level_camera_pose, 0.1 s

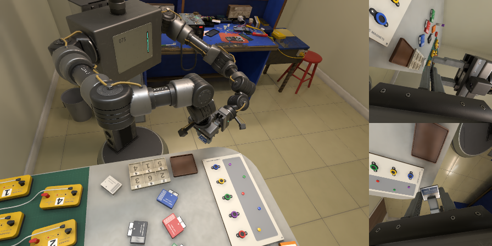R 141 638 515, 23 95 20, -70 1 71, 42. L 156 643 530, -67 30 -68, -22 -95 -21, 5. Camera 801, 7 74 67, 100 -9 0
R535660379523595520430501571042 L539661382433530432478405479005

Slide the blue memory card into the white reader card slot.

R535660379523595520430501571033 L539661382433530432478405479000
